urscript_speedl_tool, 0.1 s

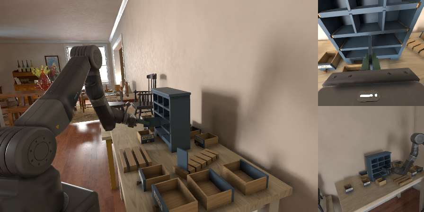R -88 325 1016, 89 34 30, 32 -1 -95, 7. Base. Camera 1252, -1 21 98, 100 4 0

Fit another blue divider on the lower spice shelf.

speedl(in_tool([0.019, 0.008, 0.014, 0.00, 0.00, 0.00]), a=5)
rq_move(254)
set_base([0.000, 0.000, 0.00])
